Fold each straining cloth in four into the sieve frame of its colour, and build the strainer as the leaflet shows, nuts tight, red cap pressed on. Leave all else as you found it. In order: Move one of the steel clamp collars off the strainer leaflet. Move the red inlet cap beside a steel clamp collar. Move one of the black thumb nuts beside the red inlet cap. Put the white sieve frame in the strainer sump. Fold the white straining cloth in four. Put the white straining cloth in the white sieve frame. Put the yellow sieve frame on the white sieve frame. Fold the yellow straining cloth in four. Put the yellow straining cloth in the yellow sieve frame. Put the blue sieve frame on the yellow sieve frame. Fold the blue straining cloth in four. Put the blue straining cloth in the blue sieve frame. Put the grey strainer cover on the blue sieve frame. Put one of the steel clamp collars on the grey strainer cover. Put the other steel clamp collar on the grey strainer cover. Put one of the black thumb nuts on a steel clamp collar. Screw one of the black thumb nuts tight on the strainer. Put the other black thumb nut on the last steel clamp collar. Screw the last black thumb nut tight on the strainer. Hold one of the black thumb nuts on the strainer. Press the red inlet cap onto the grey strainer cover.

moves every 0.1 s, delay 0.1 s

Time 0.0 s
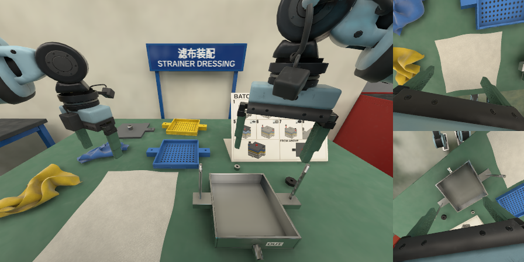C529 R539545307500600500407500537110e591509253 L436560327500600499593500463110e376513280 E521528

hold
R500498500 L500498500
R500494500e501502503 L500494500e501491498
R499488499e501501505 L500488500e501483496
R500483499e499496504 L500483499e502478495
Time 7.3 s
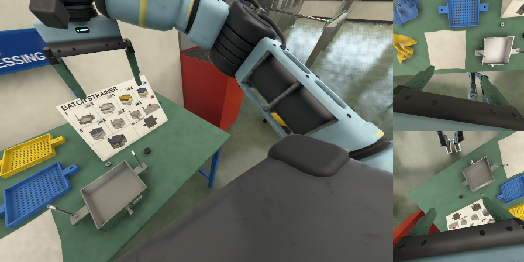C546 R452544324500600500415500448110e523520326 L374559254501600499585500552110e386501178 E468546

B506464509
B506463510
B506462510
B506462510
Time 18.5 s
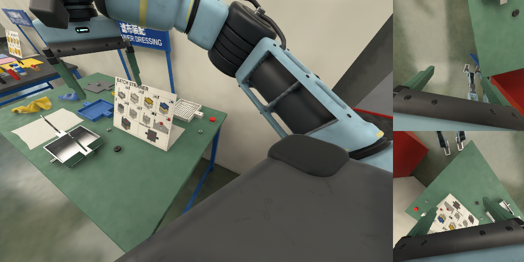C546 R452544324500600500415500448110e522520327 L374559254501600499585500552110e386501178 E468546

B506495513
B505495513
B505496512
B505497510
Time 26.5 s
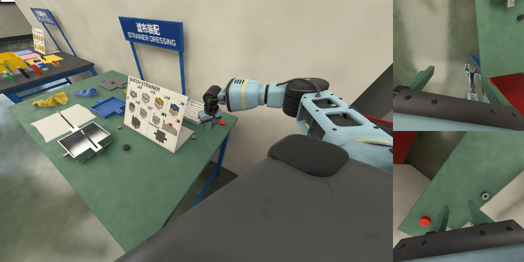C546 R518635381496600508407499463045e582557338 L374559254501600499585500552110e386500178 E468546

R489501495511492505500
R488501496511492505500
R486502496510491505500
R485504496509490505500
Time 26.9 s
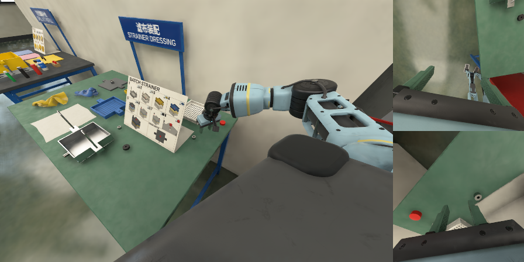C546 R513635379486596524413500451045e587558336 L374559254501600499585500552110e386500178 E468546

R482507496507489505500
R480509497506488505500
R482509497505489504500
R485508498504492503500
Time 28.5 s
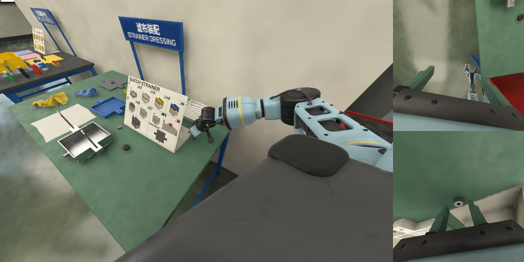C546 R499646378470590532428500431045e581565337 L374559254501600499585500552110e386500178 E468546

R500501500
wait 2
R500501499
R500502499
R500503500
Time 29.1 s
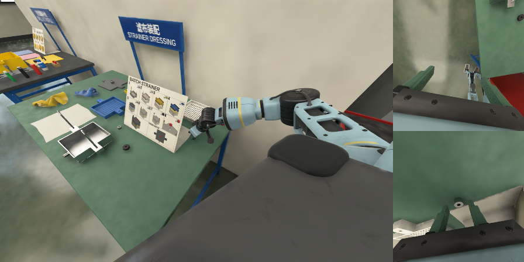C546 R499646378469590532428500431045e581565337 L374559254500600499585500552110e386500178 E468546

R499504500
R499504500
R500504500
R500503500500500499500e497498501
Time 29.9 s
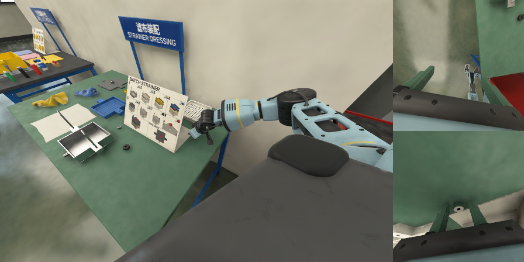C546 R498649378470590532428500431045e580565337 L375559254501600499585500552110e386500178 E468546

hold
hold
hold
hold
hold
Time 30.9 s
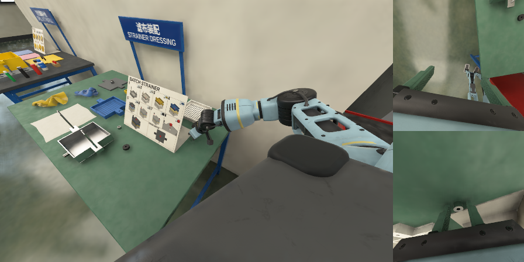C546 R498649378470590532428500431031e580565337 L375559254500600499585500552110e386500178 E468546

R500500500500500500493
hold
R500500500500500500493
hold
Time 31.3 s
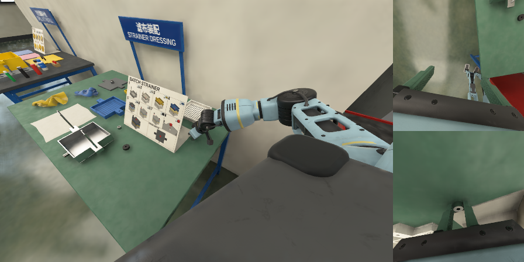C546 R498649378470590532428500431021e580565337 L375559254501600499585500552110e386500178 E468546

R500500500500500500493
hold
R500500500500500500493
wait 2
R504496497
R509492493
R515487488
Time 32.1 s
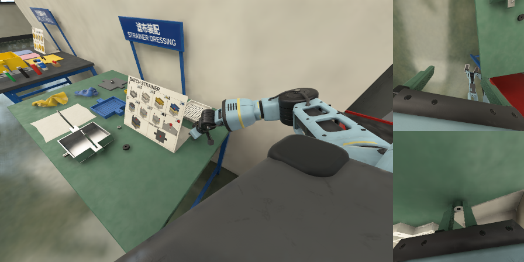C546 R500647377470590532428501431021e582564336 L375559254501600499585500552110e386500178 E468546

R518483484
R517481480
R512483475
R502488472
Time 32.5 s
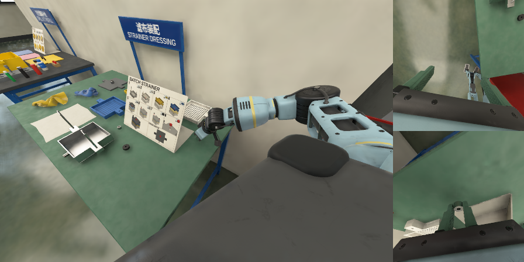C546 R506640369470590532428500431021e590561334 L374559254501600499585500552110e386500178 E468546

R491492470
R482496467
R476498466
R474499466e477505508
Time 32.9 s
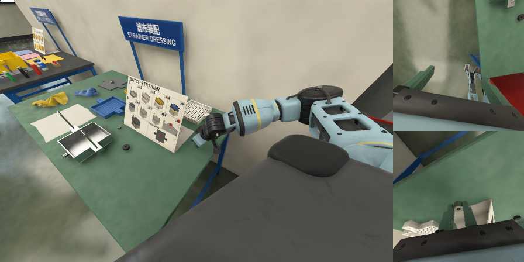C546 R500637354470590532428500431021e589562334 L375559254501600499585500552110e386500178 E468546

R474500465e474505508
R475500465
R475500466
R475499466
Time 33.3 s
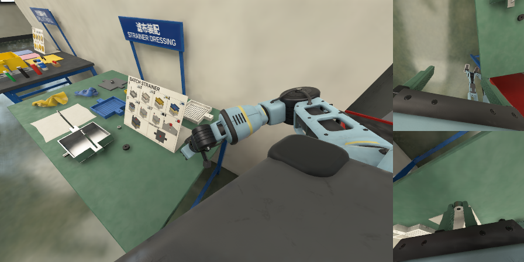C546 R489637339470590532428500431021e578565337 L375559254500600499585500552110e386500178 E468546

R474499465
R474500465
R474499466
R473499470
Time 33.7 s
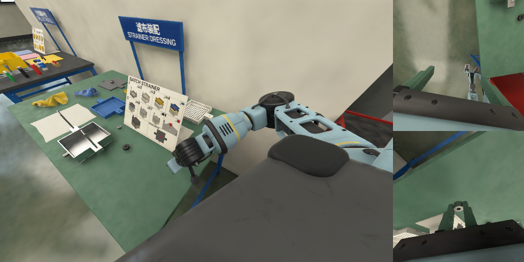C546 R478636324470590532428501431021e562570338 L375559254500600499585500552110e386500178 E468546

R472500474
R470501482
R467501490e465501495
R463501499
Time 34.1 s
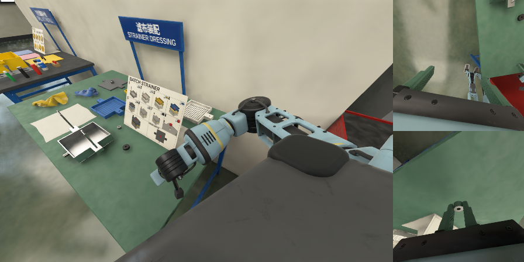C546 R465637316470590532428500431021e546572336 L375559254500600499585500552110e386500178 E468546

R461501506
R460502510
R459501512
R459502512
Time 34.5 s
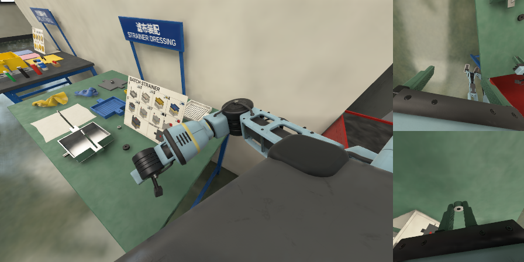C546 R447638319470590532428501431021e532572333 L374559254500600499585500552110e386500178 E468546

R460502512
R461503512
R464505511
R476512507
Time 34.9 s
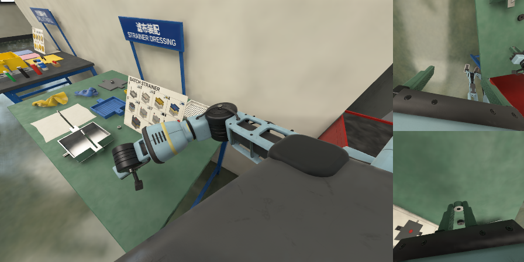C546 R430639325470590532428501431021e519573326 L374559254500600499585500552110e386500178 E468546

R489518504
R497518502
R500512500
R501506499
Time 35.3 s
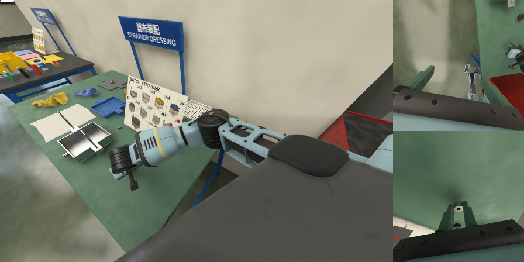C546 R427646326470590532428500431021e516576323 L374559254500600499585500552110e386500178 E468546

R500502500
hold
hold
hold
R500502500
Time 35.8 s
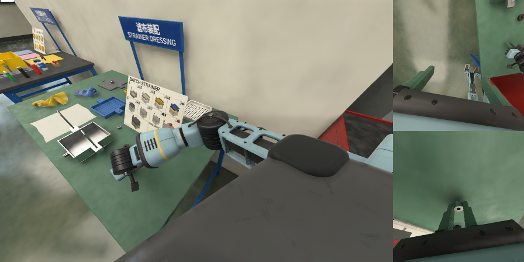C546 R427647326470590532428500431021e516576323 L374559254500600499585500552110e386500178 E468546

R500504500
R500505500
R500504500
R500504500
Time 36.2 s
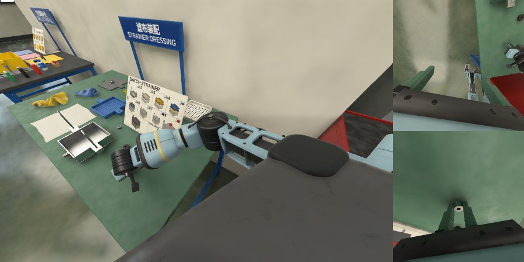C546 R427648326470590532428500431021e516577323 L374559254501600499585500552110e386500178 E468546

R500504500
R500500500
hold
hold
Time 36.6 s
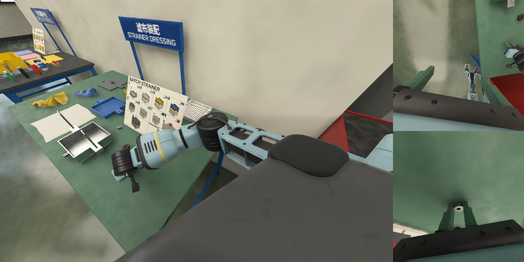C546 R427649326470590532428500431021e516577323 L374559254501600499585500552110e386500178 E468546

hold
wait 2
R501500500500500500524
hold
hold
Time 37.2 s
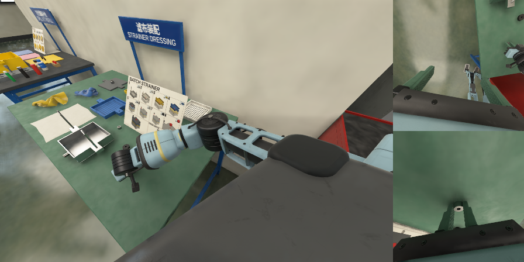C546 R427649326470590532428500431030e516577323 L374559254501600499585500552110e386500178 E468546

hold
hold
hold
R501494499500500500515
R502486498
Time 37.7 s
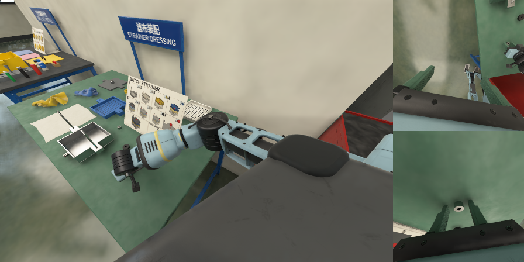C546 R427648325470590532428500431047e516577323 L374559254501600499585500552110e386500178 E468546

R504478498
R507472497499501500500
R514469495498503499500
R521469493498505499500
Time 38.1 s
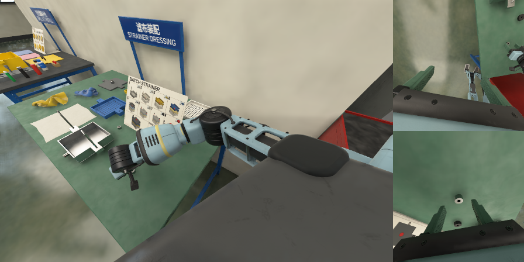C546 R430638324470590531427500432060e520571327 L374559254501600499585500552110e386500178 E468546

R528470491498507498500
R531472490497509497500
R532473491497509497500
R532474491497509498500
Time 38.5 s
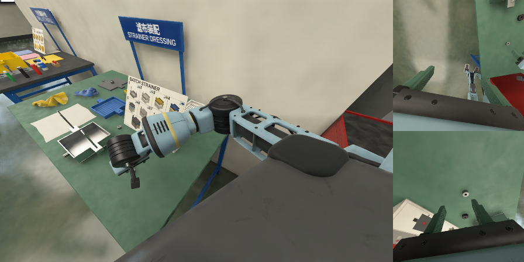C546 R440626321475592531421500439060e525566331 L374559254501600499585500552110e386500178 E468546

R528476492497508498500
R523481493497507498500
R516487495498505498500
R510492497499503499500
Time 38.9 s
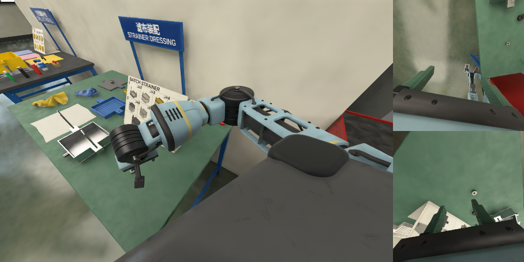C546 R452616317481594530414499448060e532561335 L374559254501600499585500552110e386500178 E468546

R505496499
hold
hold
hold
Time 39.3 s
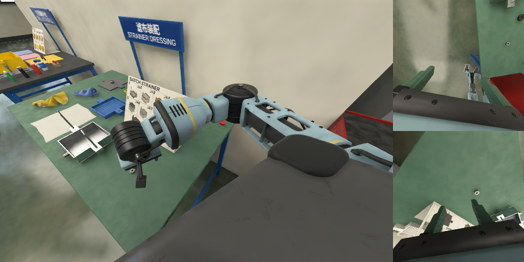C546 R455614317482594530413499451060e533560336 L374559254501600499585500552110e386500178 E468546

R506501502
R514500505
R522500509
R529500512
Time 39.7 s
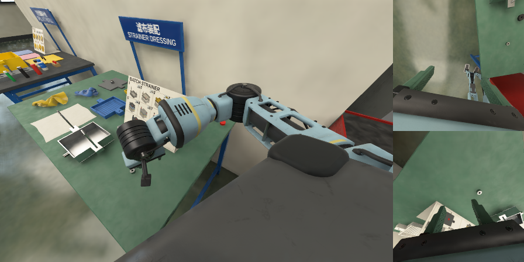C546 R461614319482594530413499450060e539560337 L374559254501600499585500552110e386500178 E468546

R536501514
R540501515
R542500516
R542500516
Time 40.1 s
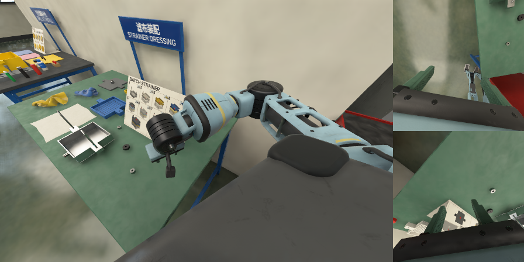C546 R477614325482594530413499450060e557560340 L374559254501600499585500552110e386500178 E468546

R541501518500501499500
R539502520
R536503524499502499500
R533503527499504500500
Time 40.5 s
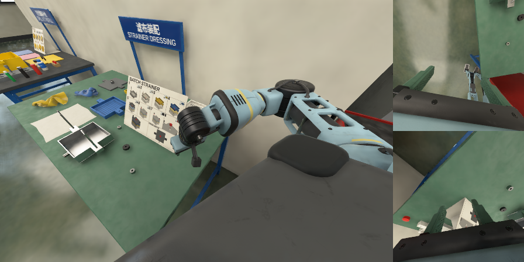C546 R493615332483594530413500451060e573559339 L374559254501600499585500552110e386500178 E468546

R530504531499505500500
R528505534499506499500
R527505536499507499500
R527505536499506499500
